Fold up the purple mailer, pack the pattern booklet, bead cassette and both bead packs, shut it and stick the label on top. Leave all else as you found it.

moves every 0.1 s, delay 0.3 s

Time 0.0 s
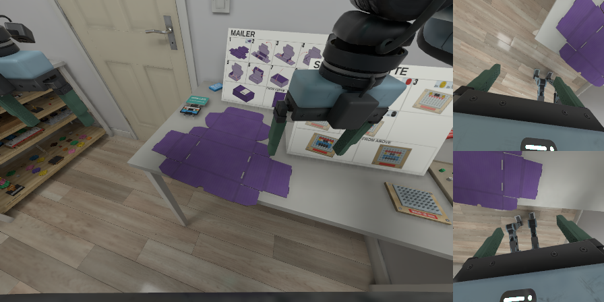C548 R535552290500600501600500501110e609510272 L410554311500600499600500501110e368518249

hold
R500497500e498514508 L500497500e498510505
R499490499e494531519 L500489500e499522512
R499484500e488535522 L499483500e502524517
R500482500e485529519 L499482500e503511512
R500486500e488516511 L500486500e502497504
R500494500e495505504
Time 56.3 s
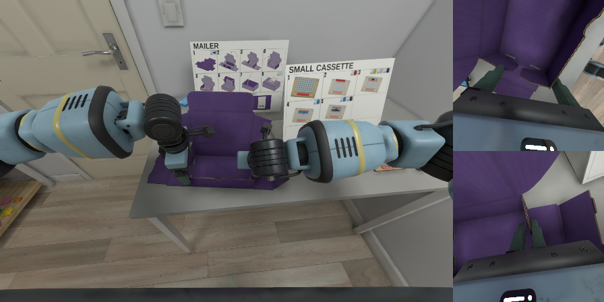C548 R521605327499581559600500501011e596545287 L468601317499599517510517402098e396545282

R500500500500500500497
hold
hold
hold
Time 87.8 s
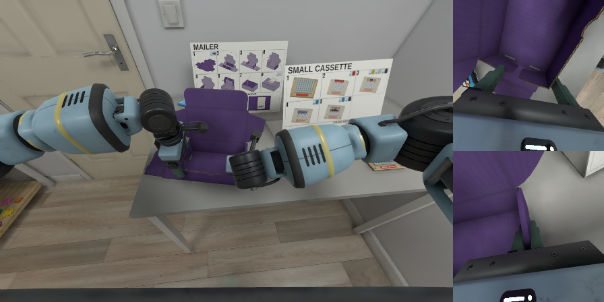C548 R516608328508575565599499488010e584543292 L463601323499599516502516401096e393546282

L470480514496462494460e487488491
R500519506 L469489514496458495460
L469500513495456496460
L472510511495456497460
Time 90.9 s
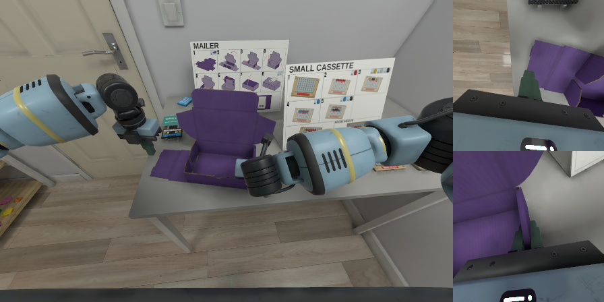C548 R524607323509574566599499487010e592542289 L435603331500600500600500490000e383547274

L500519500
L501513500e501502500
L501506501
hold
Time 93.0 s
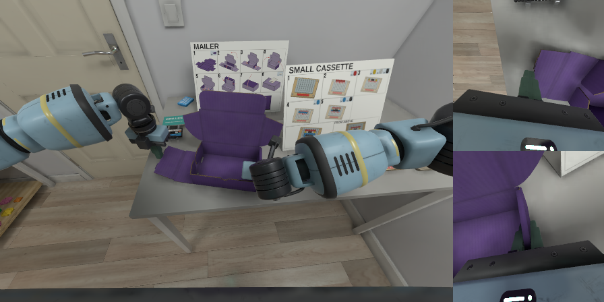C548 R527608322510575565599499486010e595542288 L441606332500600500599500487000e387548277

L518503498499500483500e492509493
L516504500501500483528e491509492
L512502503502501482500
L507499505503502480540
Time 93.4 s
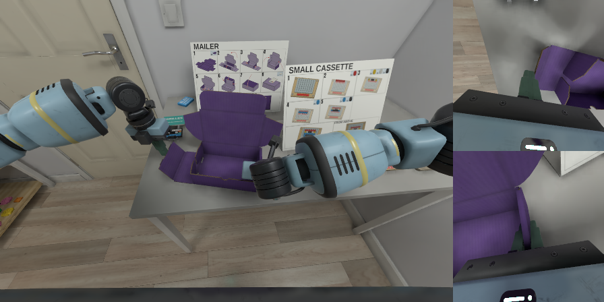C548 R527608322510575565599499486010e595542288 L447603331519598498597481487000e385551275

L505498505503502479528
L507499505503501479500
L513502504503501479500
L517505502502502481500
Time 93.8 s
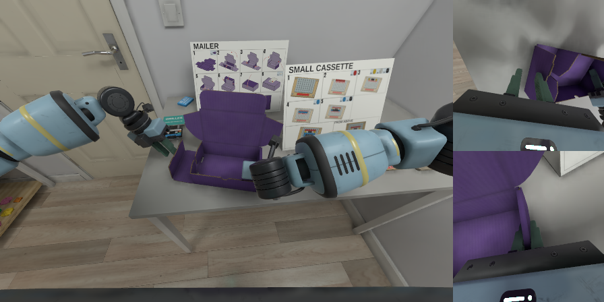C548 R527608322510575565599499486010e594542288 L452603332546589501588455484042e380556269

L513504501501501488500
hold
L501501501
hold
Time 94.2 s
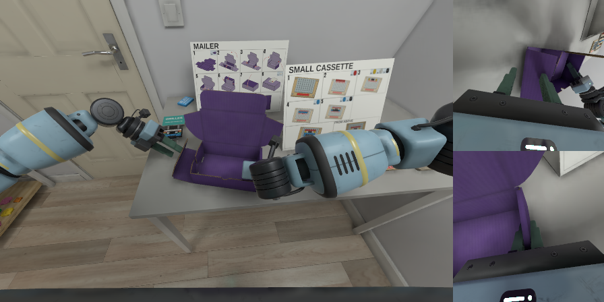C548 R527608322510575565599499486010e594542288 L457604333569572502571433480048e379564266

L501501501500500499500
L502502502497502494500
L503502502494503488504
L504503502493503485500e508512502
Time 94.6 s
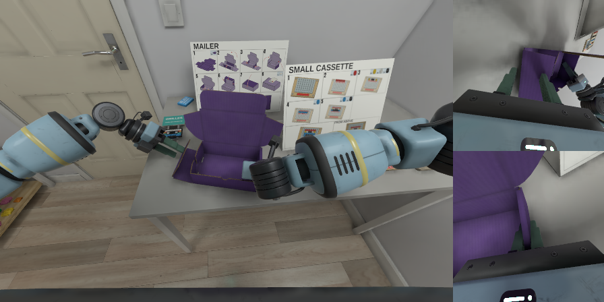C548 R527608322510575565599499486010e594542288 L457604333570571502570431480048e379564266

L505504501494502485504
L505503500494502486500
L504502500495501487504
L505501500496500490500
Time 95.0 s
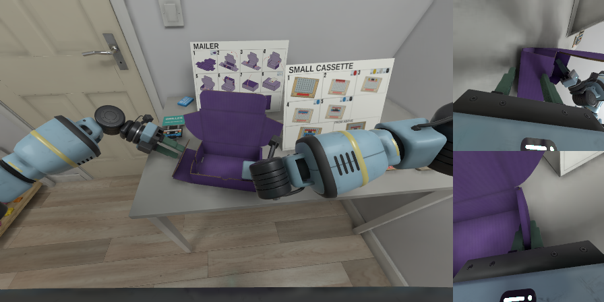C548 R527608322510575565599499486010e594542288 L459605333582557494555418483056e382570267

L505501500497500493500
R501508501 L507501500498500496500
L508501500499500499500
L506500500
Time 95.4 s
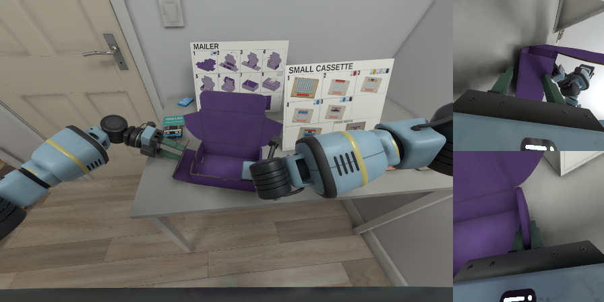C548 R527608322510575565599499486010e594542288 L461605333591541489540409488060e385575267

hold
hold
hold
L503497500503499506500
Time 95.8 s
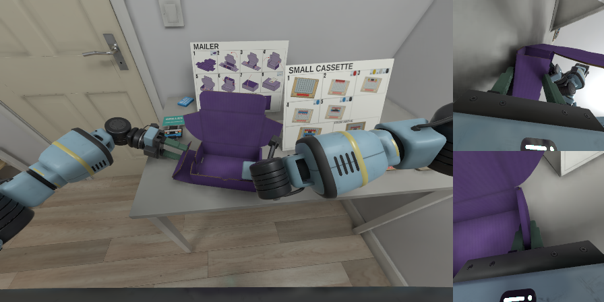C548 R527608322510575565599499487010e594542288 L463605333591539489538408489060e386576267

L506494500506498511500
L508493500508498513500
L509494501508498514497
L510495501508498514500
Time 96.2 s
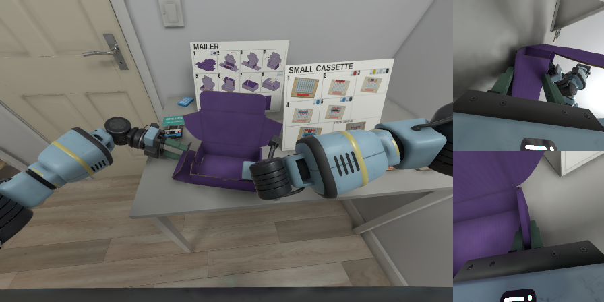C548 R527608322509575565599499487010e595542288 L464604332589545491543411487061e384573267

L510495501509498513496e496481505
L511495500509498511500
L511494500508498510500
L507496501505498506500
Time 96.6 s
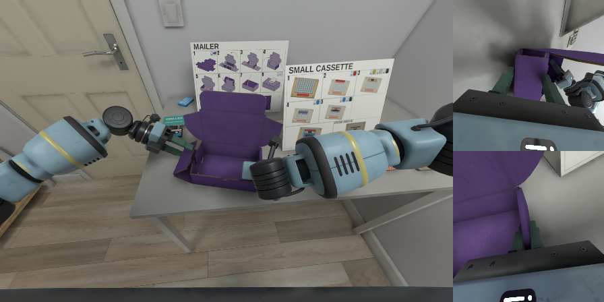C548 R527608322510575565599499486010e594542288 L467602332578563500561424478055e382565269

L503499501
hold
hold
hold
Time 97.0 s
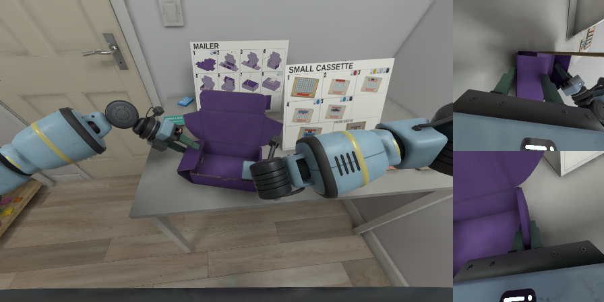C548 R527608322510575565599499486010e594542288 L471599332570571509571434473054e382561270

hold
hold
L501500500
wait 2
L501501500
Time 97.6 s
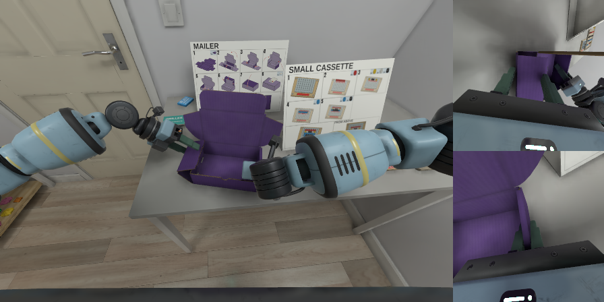C548 R527608322510575565599499487010e594542288 L471599332570571509570434473054e382561270

hold
L505500500502499504494
L512497500506497512500
L516497500509496517488
L515500500509495518500
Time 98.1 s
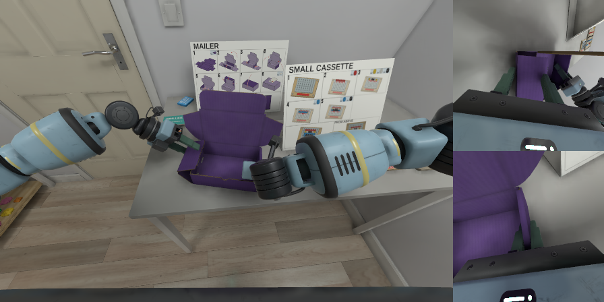C548 R527608322510575565599499487010e595542288 L471599332569572509571435474054e382561270

L511503500509493518500
L508506499509492518500
L503510500511493516492
L498513501514493513500
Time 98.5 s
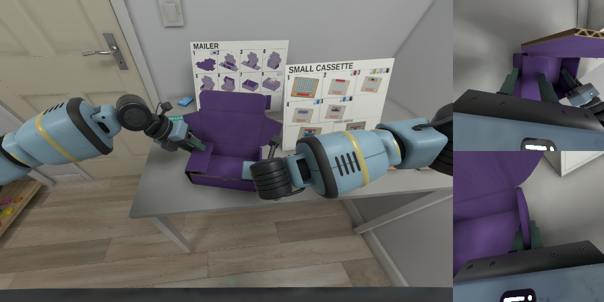C548 R527608322509575565599499487010e595542288 L477598332549584523586458472042e387553276

L496515501516493510490
L495516501517493509494
L496516501516493508493e507509503
L496513501515493507492
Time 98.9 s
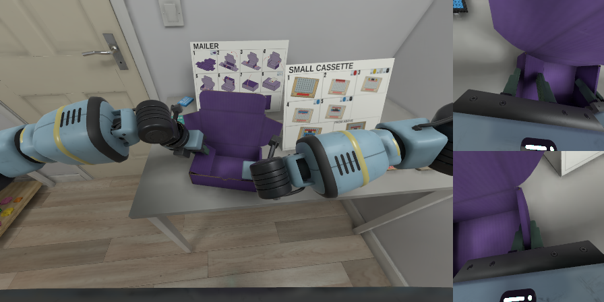C548 R527608322509575565599499487010e595542288 L477602332526586544596483477028e392552279

L496509502511494505500
hold
L496506502500499501500
hold
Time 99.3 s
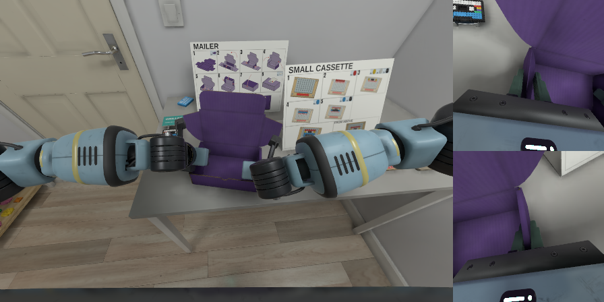C548 R527608323509575565599499487010e594542288 L476606332512574566599498484021e395557281

hold
L497504501
hold
hold
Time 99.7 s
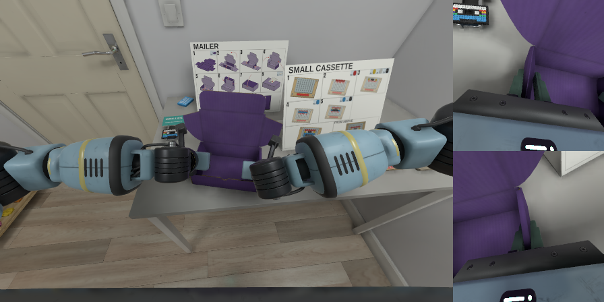C548 R527608323509575565599499487009e594542288 L476607332511572568599499485021e395557281

hold
L495505501499500502488
L494506502
hold
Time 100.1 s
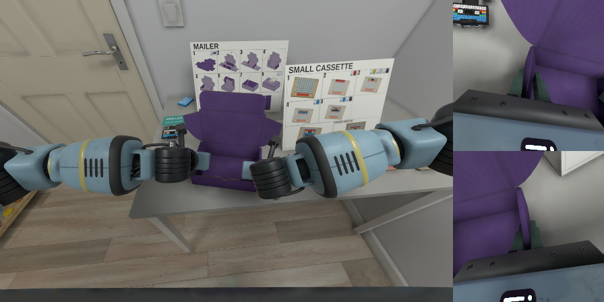C548 R527608322509575565599499487009e594542288 L476607332511572568599499485021e395557281

hold
hold
L497504501499499501496
L497504501499499500504
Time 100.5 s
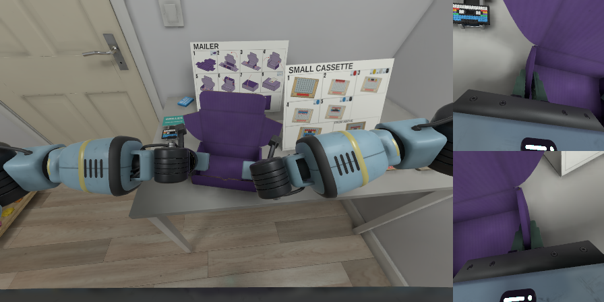C548 R527608323509575565599499487009e594542288 L475608332510572568599500485013e395557281

hold
R502510501 L498509502499499502500
R502512502 L498514502499499503500
R502515502 L498519503499498503500
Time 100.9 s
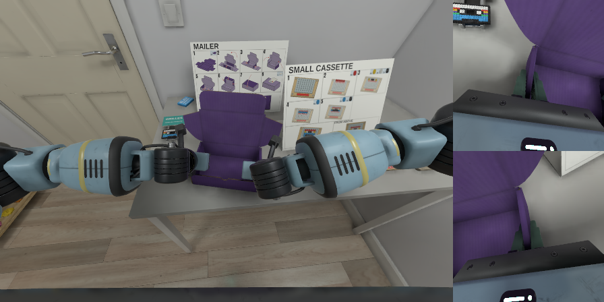C548 R527608322509575565599499487009e594542288 L475608332510572568599499486011e395558280

R502517502 L499521504
L500523505499498502507
L500524506
L500522506
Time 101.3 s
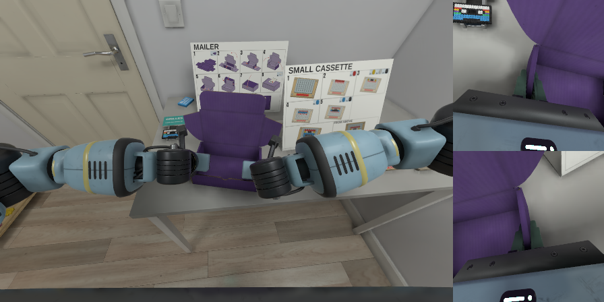C548 R527608323509575565599499487010e595542289 L475609333508573568599502487010e396559282

hold
hold
hold
hold
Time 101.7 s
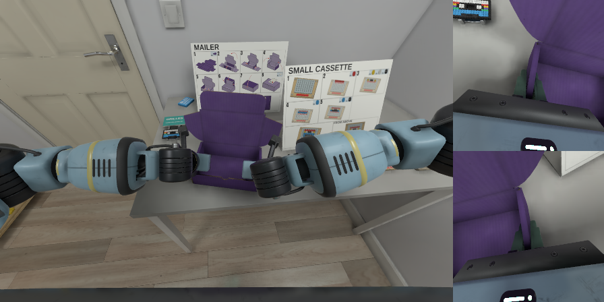C548 R527608324509575565599499487009e595542289 L475611333507574566599502487010e397559282

R503503503503500499517 L500508502502499500516e500501500
R503488502503500500500 L500494497502500498500e494495498
R501473492 L499479486e492492497
R499466478 L496468475e489488496
R508468475500499500500 L489467473500500500500e487482494
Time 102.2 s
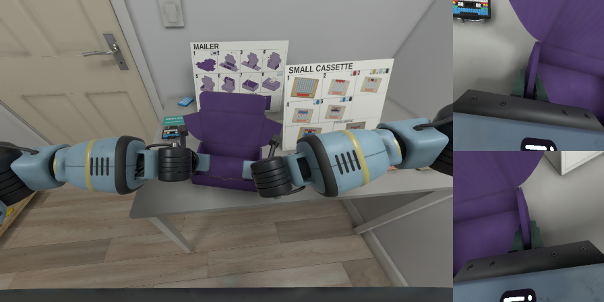C548 R528606322509576565599500487025e596540287 L475609330508575566599500487026e395557280

R521473481496499500500 L482468480497499500500
R537480490493498500500 L470470490493498501500
R554486496491499499500 L452472500490496503500
R500500500500500500500 L500500500500500500500e500500500
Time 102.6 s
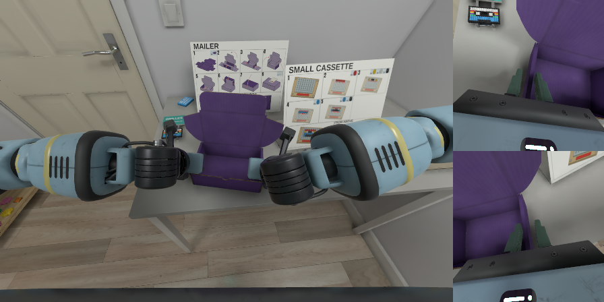C548 R530592313506576565599501489031e601533284 L472595320511575565599498486030e390550278

R492505501502502498479 L507507500503500501500
L501502499
hold
hold
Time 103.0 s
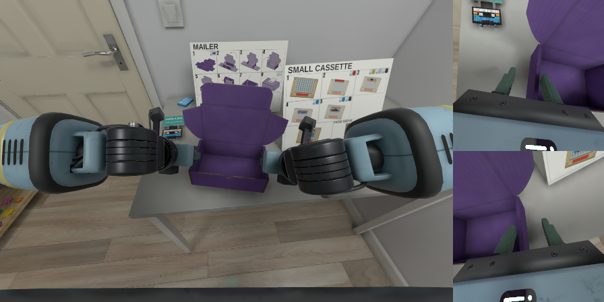C548 R532589312498578563600507495039e608531279 L472590318516577562598493483038e387548276

R503501502499500499500 L497500501499499501500
R520499508492499499500 L481499503494497502500
R538497514485498498500 L465497505489496503500
R546495516482497498500 L458495505487495503500
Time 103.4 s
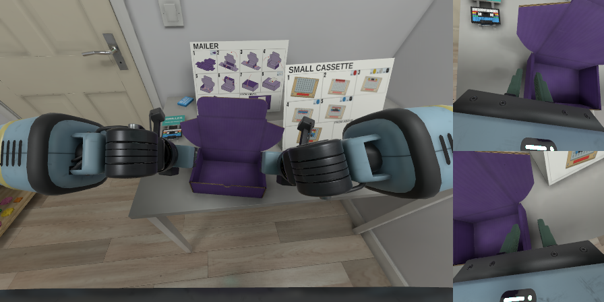C548 R533588312499578563600505495038e609531279 L471590318514578561599495484026e386547276

R547496516481497498500 L458495505486495503500e480489482
R547496517481497498500 L457496506486495503500e483489483
R544496516483497498500 L457496506486495503500e486491485
R526498509490498499500 L458496505486495503500
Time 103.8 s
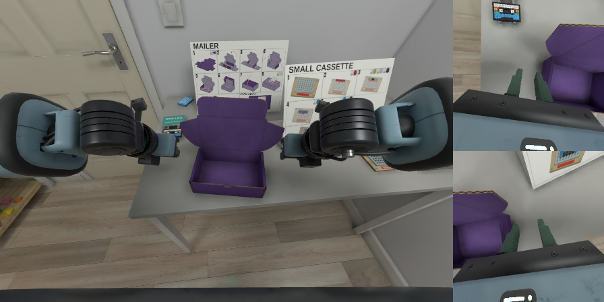C548 R551586319500591541600501498038e622529268 L454588320507588547600496492026e378543269

R508500503 L460496504487495503500
L476497503492497502500
L492500501
hold
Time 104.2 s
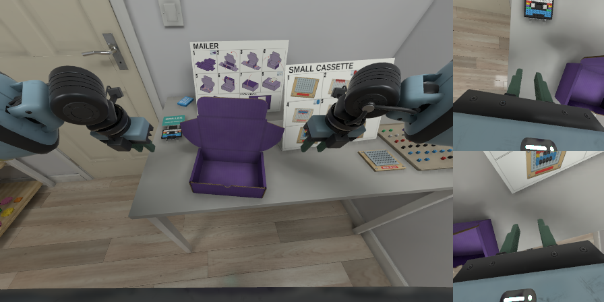C548 R563586323500597526600500501038e626529264 L435586322500596528600500500026e372540263

hold
L500500500
R500500500
hold
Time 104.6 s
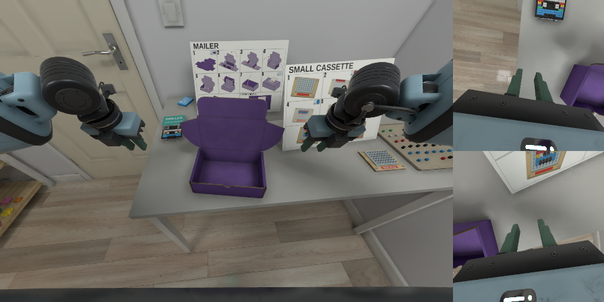C548 R563586323500597526600499501038e625529264 L433586322499597525600500501026e372540263

L500499499
hold
L499500500
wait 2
B504501497
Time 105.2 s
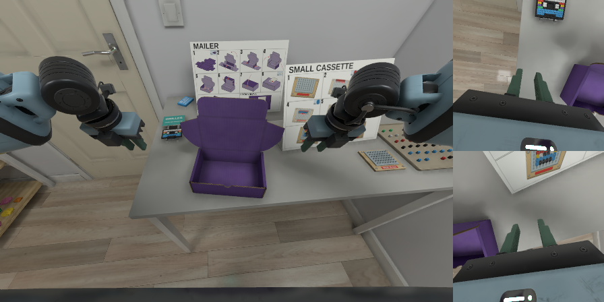C548 R563586323500597526600499501038e625529264 L433585322499597525600500501026e372540262

B516505491
B531510483
B540513477
B540513477
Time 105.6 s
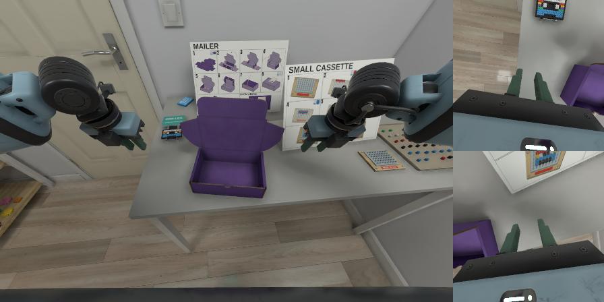C548 R563585324500597526600499501038e625529265 L433585322499597526600500501026e372540263

B531510483
B516505491
hold
hold
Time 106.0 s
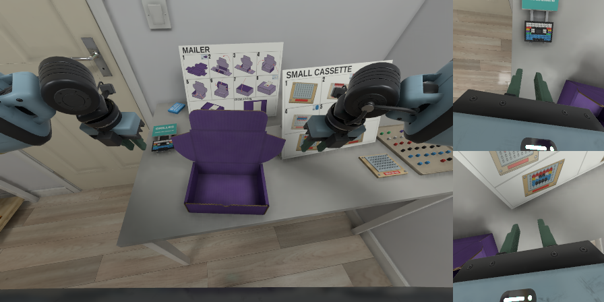C549 R563586323501597526600499501038e626529264 L433586322499597525600500501026e373540263

hold
hold
hold
hold
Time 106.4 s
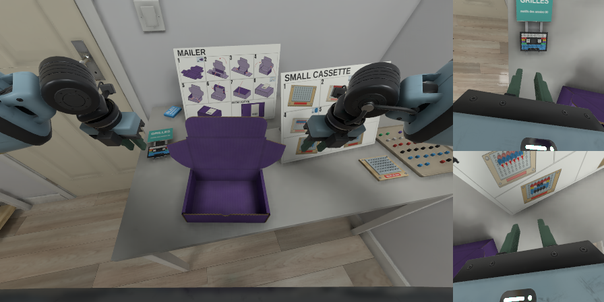C548 R563585324500597526600499501038e625529265 L433585322499597526600500501026e372540263

hold
L498506518499516501540
L495512537498533501540
L494514543498538501540
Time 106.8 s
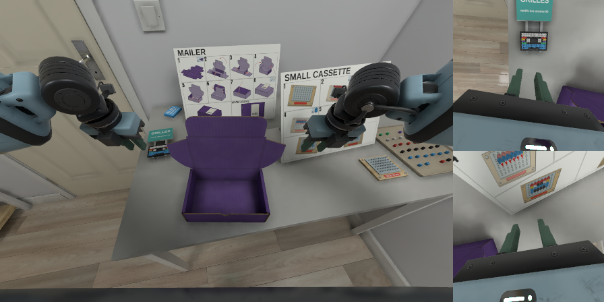C548 R563586323500597526600499501038e625529264 L433585322499597525600500501026e372540262

L495513543499538502540
L496512542499538502529e523504523
L496513541499537502500e526503523
L495512539499535501500e531505525
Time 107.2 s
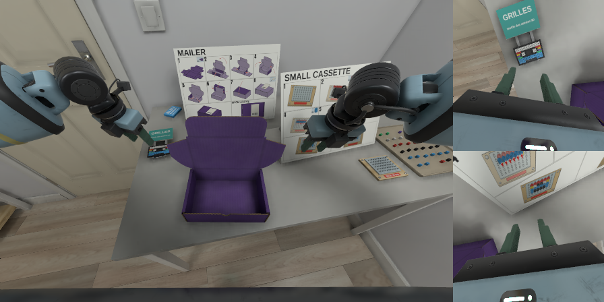C548 R563586323501597526600499501038e626529264 L431590337509597521590501457066e378543268

L496511533499530501500e531504522
L497509528500525501500
L497508525500523501500
L497508523500521501500
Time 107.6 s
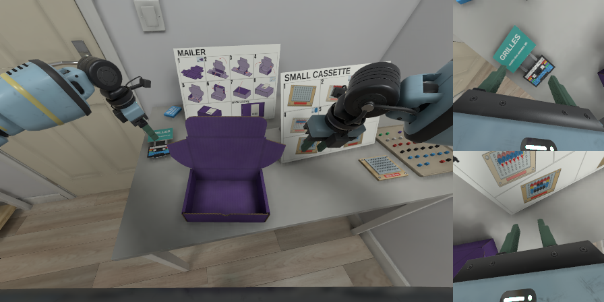C548 R563586324501597526600499501038e625529264 L429596354516598511555500416088e391545279

L499506515500513501500
hold
hold
hold
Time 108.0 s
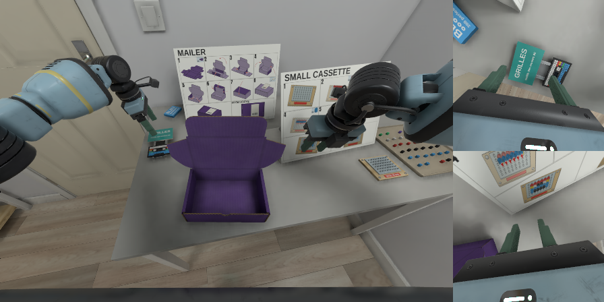C548 R563585323501597526600499501038e625529264 L427599365518598504525500403088e405546287

L500511499500501501500
L500522499
L500525499
L501520500
